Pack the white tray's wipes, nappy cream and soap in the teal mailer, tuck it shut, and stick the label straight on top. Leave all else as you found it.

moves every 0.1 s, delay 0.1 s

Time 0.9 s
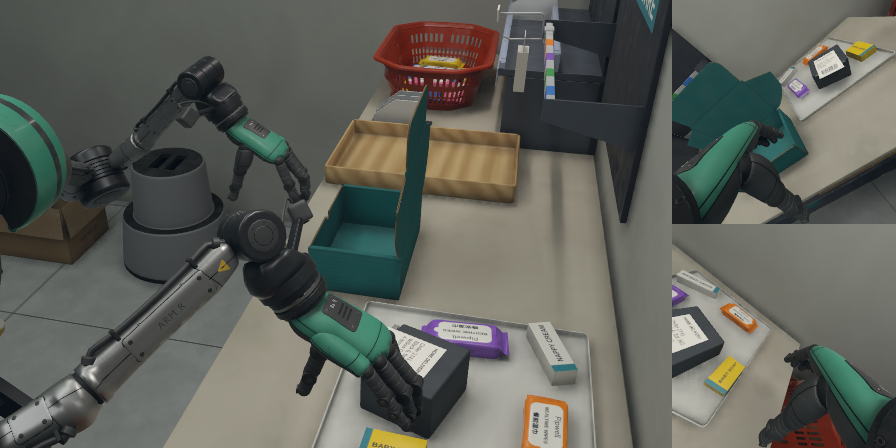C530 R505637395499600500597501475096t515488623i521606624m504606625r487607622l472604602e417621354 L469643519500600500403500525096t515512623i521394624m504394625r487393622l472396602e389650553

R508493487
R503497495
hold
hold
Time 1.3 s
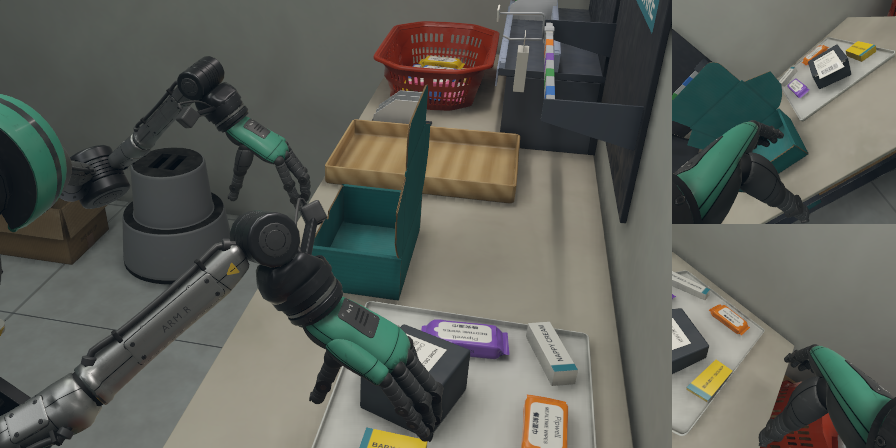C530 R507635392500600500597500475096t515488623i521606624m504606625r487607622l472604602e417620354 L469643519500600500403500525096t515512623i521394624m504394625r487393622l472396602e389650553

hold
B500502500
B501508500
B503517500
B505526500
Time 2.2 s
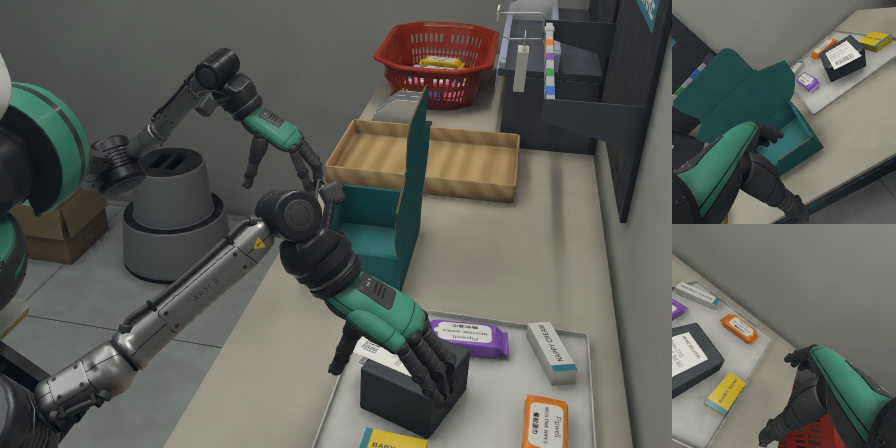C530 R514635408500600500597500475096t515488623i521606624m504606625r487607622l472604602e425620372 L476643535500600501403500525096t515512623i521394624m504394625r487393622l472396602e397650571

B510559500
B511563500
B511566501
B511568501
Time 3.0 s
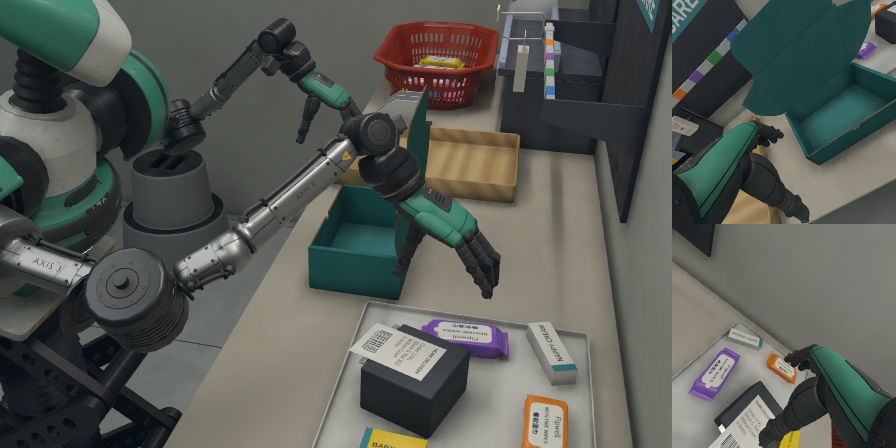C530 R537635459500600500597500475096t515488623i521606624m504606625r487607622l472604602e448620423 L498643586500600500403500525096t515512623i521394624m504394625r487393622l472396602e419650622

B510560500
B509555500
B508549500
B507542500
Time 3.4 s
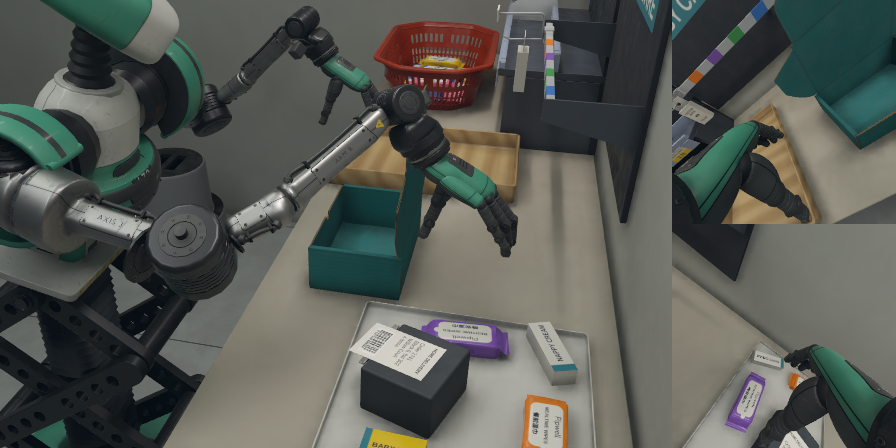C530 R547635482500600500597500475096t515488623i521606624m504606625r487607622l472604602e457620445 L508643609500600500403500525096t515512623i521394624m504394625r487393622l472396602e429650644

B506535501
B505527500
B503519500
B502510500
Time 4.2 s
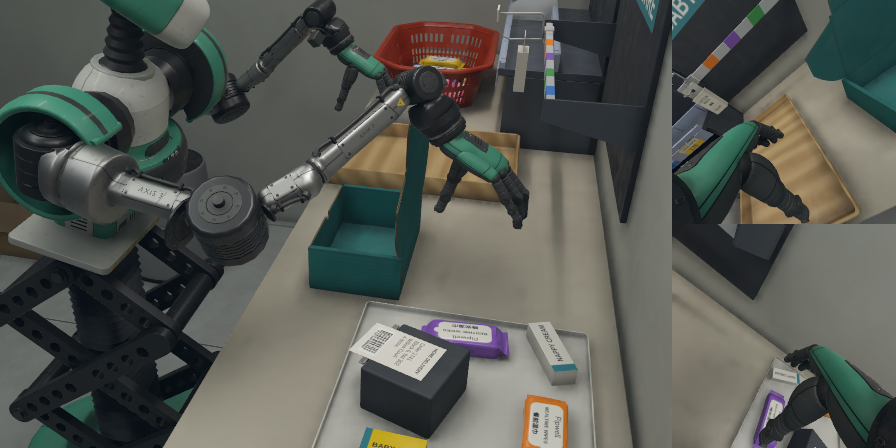C530 R553635496500600500597500475096t515488623i521606624m504606625r487607622l472604602e463620457 L515643623500600500403500525096t515512623i521394624m504394625r487393622l472396602e434650656

hold
hold
hold
hold
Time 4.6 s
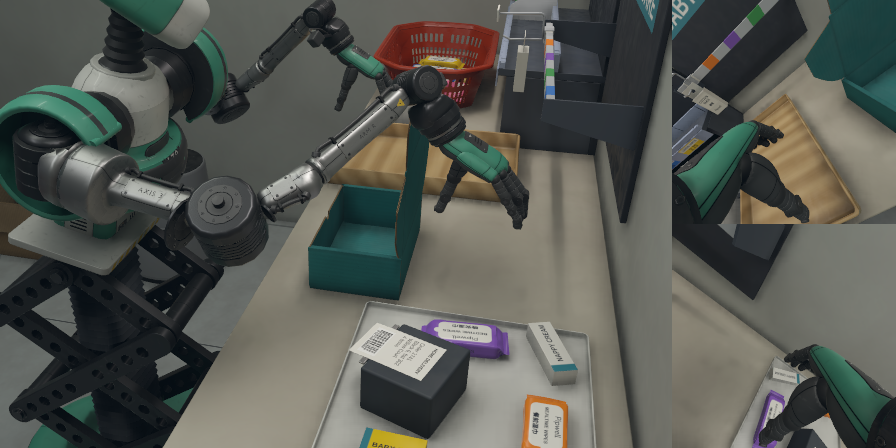C530 R553635496500600500597500475096t515488623i521606624m504606625r487607622l472604602e463620457 L515643623500600500403500525096t515512623i521394624m504394625r487393622l472396602e434650656

R500499500 L500499500
R500498500e502502500 L500498500e503502501
Re503505499 Le505504501
R499499500e505508498 Le508507502
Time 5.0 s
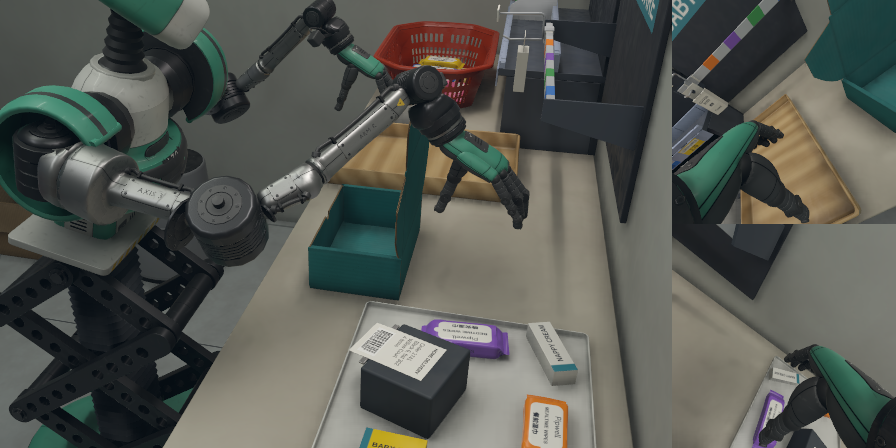C530 R553635496500600500597500475096t515488623i521606624m504606625r487607622l472604602e463621457 L515643623500600500403500525096t515512623i521394624m504394625r487393622l472396602e435650657

Re507509498 L500498500e510508503
R500498500e508511499 Le512510503
Re509512499 Le514510503
Re510513499 L499498500e515510504
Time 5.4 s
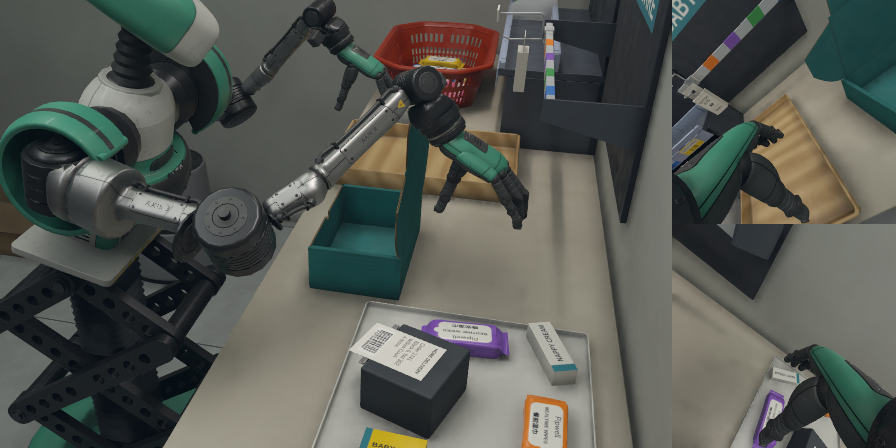C530 R553635496500600500597500475096t515488623i521606624m504606625r487607622l472604602e466624457 L515643623500600501403500525096t515512623i521394624m504394625r487393622l472396602e439653657

Re511515499 Le516511504
Re511514500 L500498500e516510504
Re511514500 Le516509504
Re510513501 Le514508503
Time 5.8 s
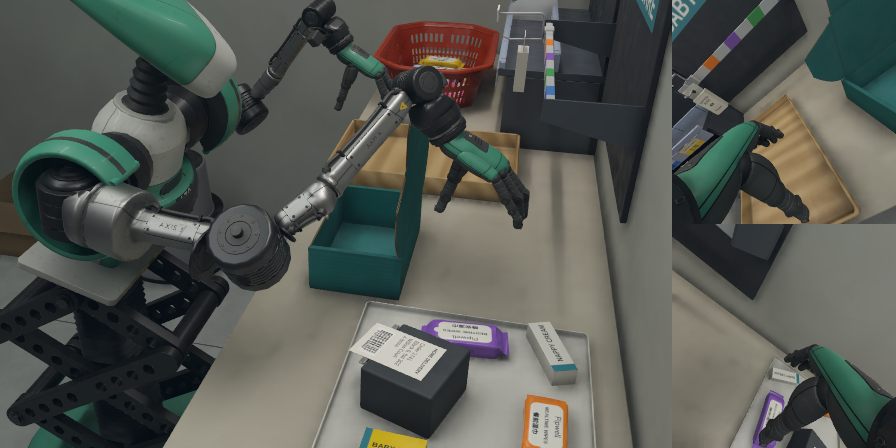C530 R553635496500600500597500475096t515488623i521606624m504606625r487607622l472604602e470630456 L515643622500600501403500525096t515512623i521394624m504394625r487393622l472396602e445658659

R500500500e509512501 Le513508502
Re508509500 Le510506502
Re507509500 L500501500e508505502
R500500500 L500501500e506504501
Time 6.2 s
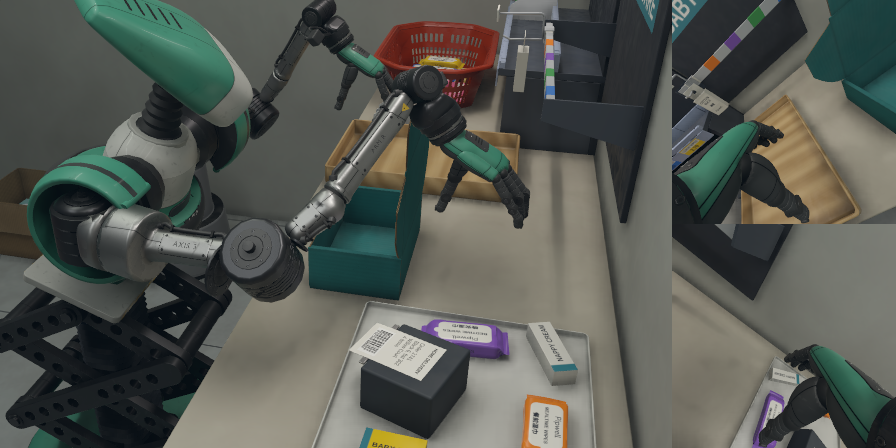C530 R553635496500600500597500475096t515488623i521606624m504606625r487607622l472604602e475636457 L515643623500600501403500525096t515512623i521394624m504394625r487393622l472396602e451661660

R500501500 Le503503501
hold
R499501500
hold
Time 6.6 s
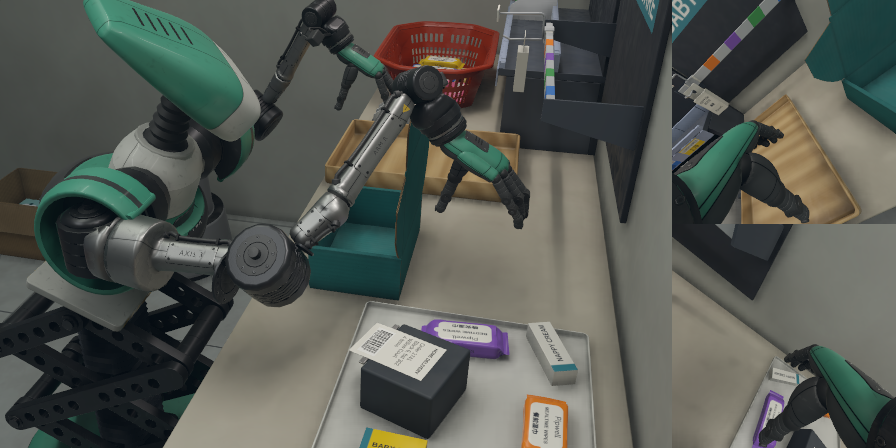C530 R553635496500600500597500475096t515488623i521606624m504606625r487607622l472604602e476637457 L515643623500600501403500525096t515512623i521394624m504394625r487393622l472396602e452662660

hold
hold
hold
Ri501500500r500487501l500497502
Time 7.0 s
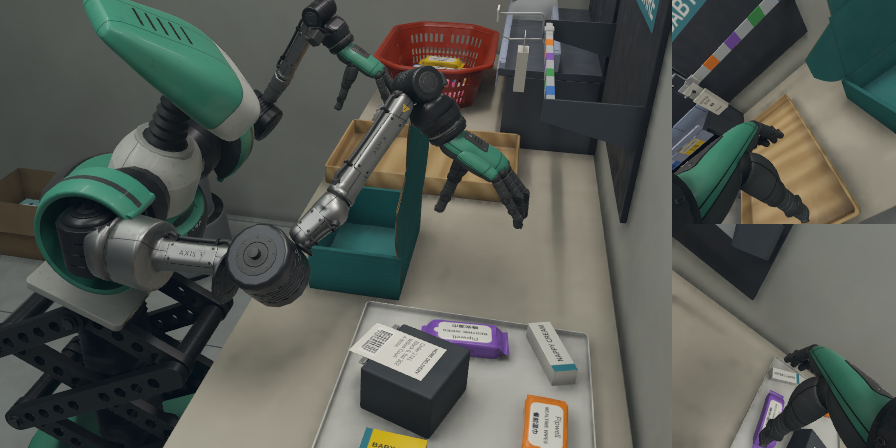C530 R553635496500600500597500475096t515488623i521606624m504606625r487607622l472604602e475637457 L515643623500600501403500525096t515512623i521394624m504394625r487393622l472396602e452662660

Ri502500500m501500500r500460494l502476507
Rm502500500r502439468l506444494
Ri502500500m502500500r503448451l507439465
Rr502475452l505461454
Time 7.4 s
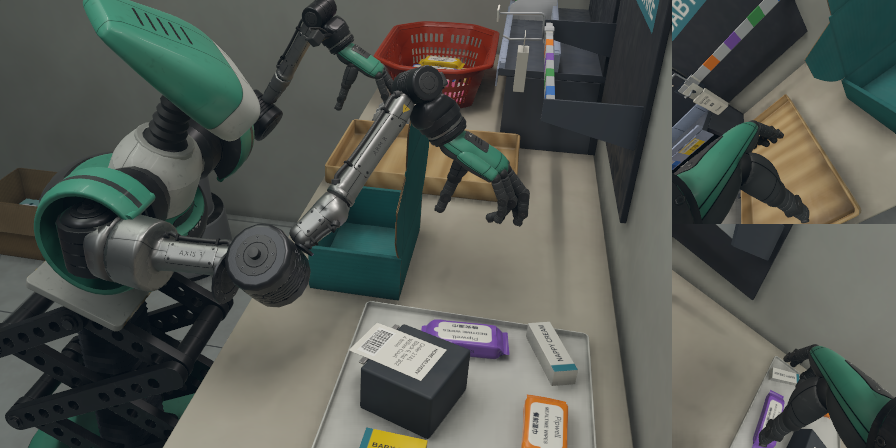C530 R553635496500600500597500475096t515488623i523605624m506606625r489545593l477549597e476637457 L515643623500600501403500525096t515512623i521394624m504394625r487393622l472396602e452662660

Rr501495473l502489464
Rl500500488
Rt500501500i500497501m500499500l500501494
R502502492t500506501i500490501m500493500
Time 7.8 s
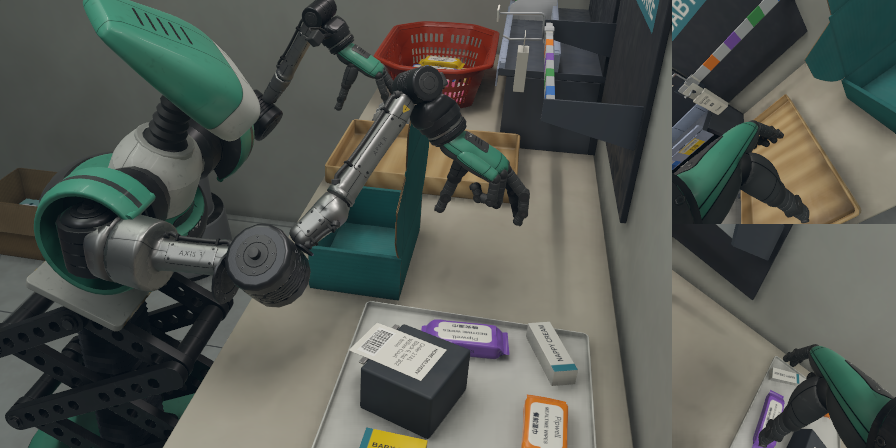C530 R553635496500600500597500475096t515488623i524605625m506606625r490540567l478538562e476637457 L515643623500600501403500525096t515512623i521394624m504394625r487393622l472396602e452662660

R504506480499500500500t500511501i500486501m500488500
R506510467498501501500t500513501m500488500
R508513457497501501500t500506500i500497500m500495500
R510514453497501500500t500505500i500499500m500495500
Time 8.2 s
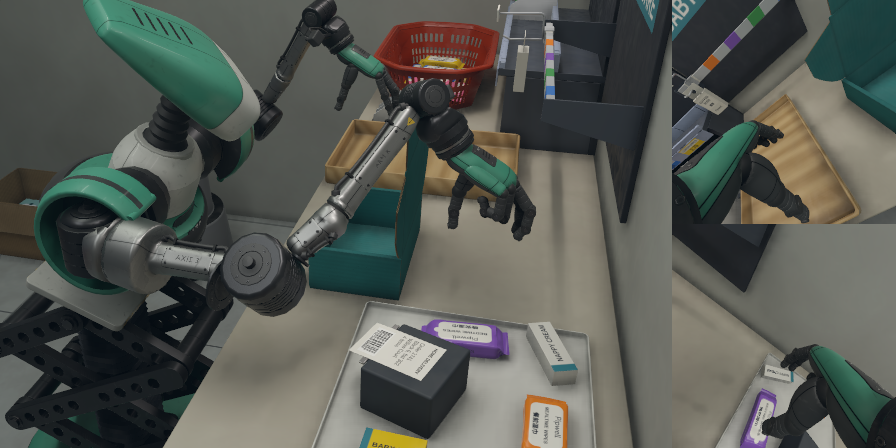C530 R556639483499600497597501475077t515501624i524591626m506594625r490540566l478539560e473639452 L515643623500600501403500525096t515512623i521394624m504394625r487393622l472396602e452662660

R510515452497501500500t500505501i500497500r500500499
R509514452496500501500t500502500i500501500m500499500
R509515452496500501500i500500499m500499500
R510515452496501501500i500501500e492501488
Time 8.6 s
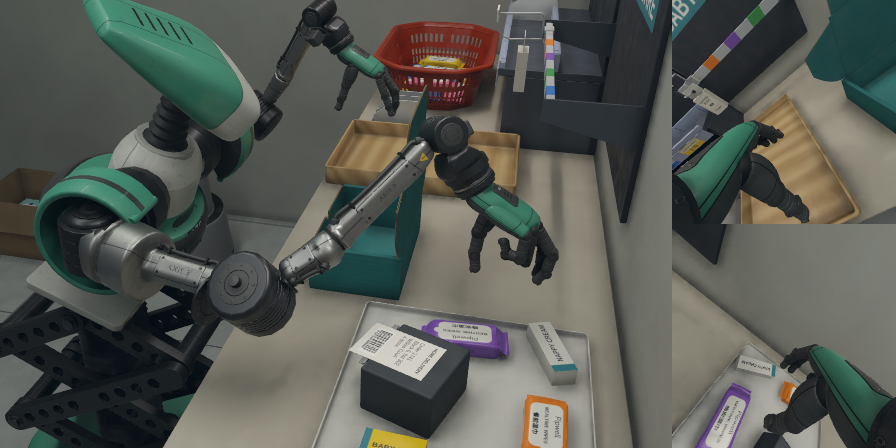C530 R559644465497600493597501474072t515504625i524591626m506592625r490540566l478539559e471641447 L515643623500600501403500525096t515512623i521394624m504394625r487393622l472396602e452662660

R510515452496501501500e492499489
R509513452496501500500
R509514452496501500500
R509514453497501501500
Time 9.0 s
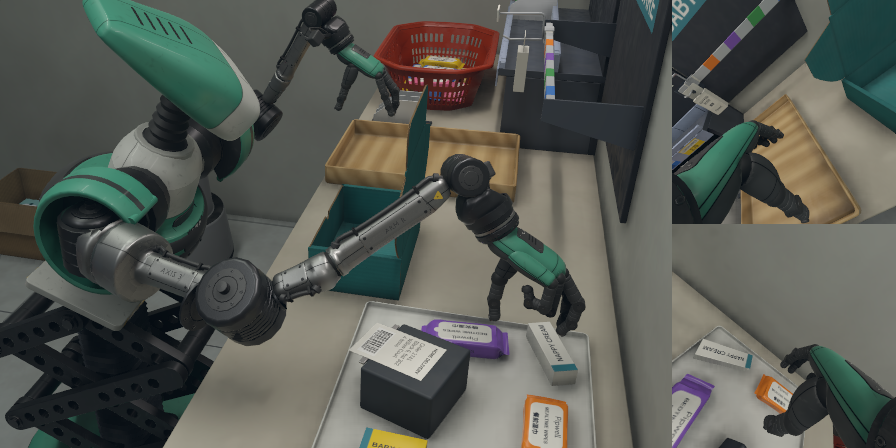C530 R564651442496599487596500473073t515503624i524591626m506591625r490540566l478539559e467641442 L515643623500600501403500525096t515512623i521394624m504394625r487393622l472396602e452662660

R509514454497501501500
R508511462497501500500
R505508473
R503504486
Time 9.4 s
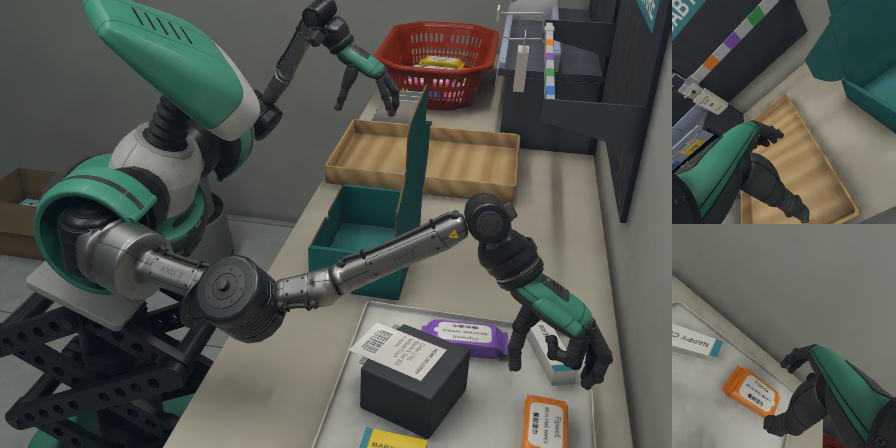C530 R567656426495599484596501472073t515503624i524591626m506591625r490540566l478539559e468640443 L515643623500600501403500525096t515512623i521394624m504394625r487393622l472396602e452662660

hold
hold
hold
R500509501
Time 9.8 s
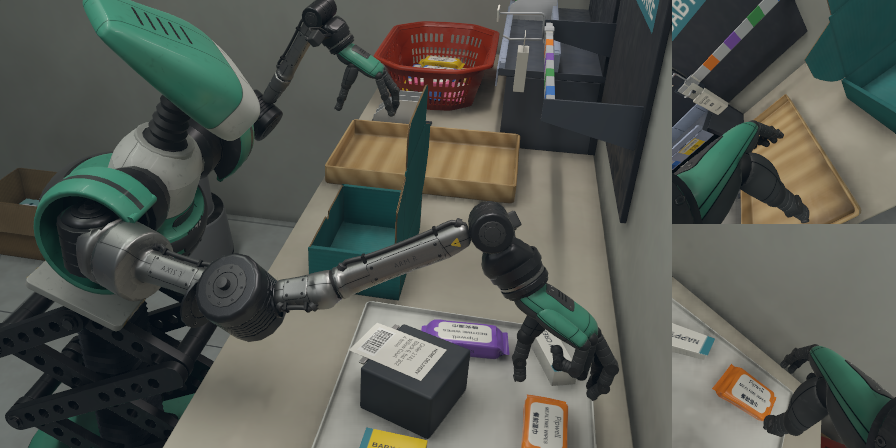C530 R568657425495599484596500472073t515503624i524591626m506591625r490540566l478539559e468640443 L515643623500600501403500525096t515512623i521394624m504394625r487393622l472396602e452662660

R501519501499499500500
R502532502
R502538502
R500539501
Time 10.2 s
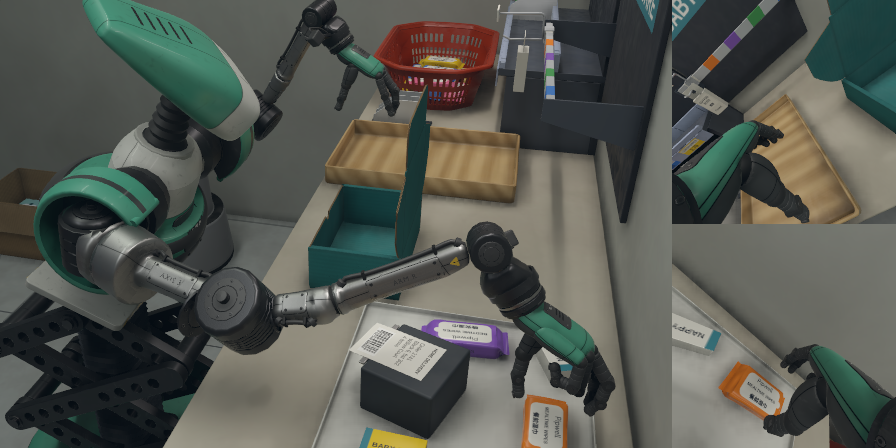C530 R569669426495598483596500473073t515503624i524591626m506591625r490540566l478539559e467647441 L515643623500600501403500525096t515512623i521394624m504394625r487393622l472396602e452662660

R500533500
R499524500
R499516500
hold
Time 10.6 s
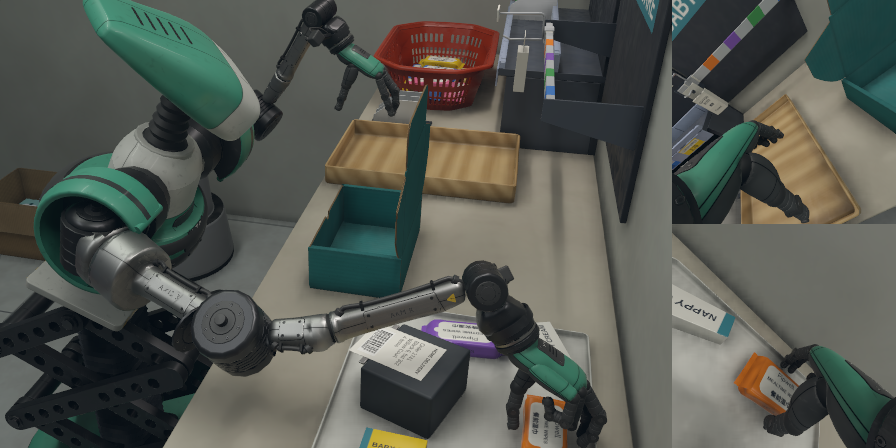C530 R569679426495598483596500473073t515503624i524591626m506591625r490540566l478539559e465652440 L515643623500600501403500525096t515512623i521394624m504394625r487393622l472396602e452662660

R500502500e499498498
hold
Rt500506500i500495500m500494500
Rt500512500i500490500m500489500
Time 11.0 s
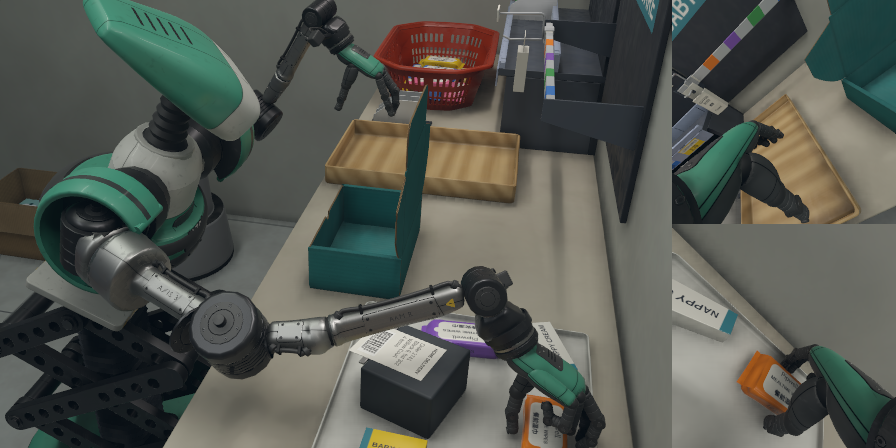C530 R569680426495598483596500473071t515504624i524591626m506590625r490540566l478539559e464652439 L515643623500600501403500525096t515512623i521394624m504394625r487393622l472396602e452662660

Rt500512500i500489500m500488500
Rt500511500i500489500m500488500
Rt500510500i500488500m500489500
Rt500509500i500490500m500495500
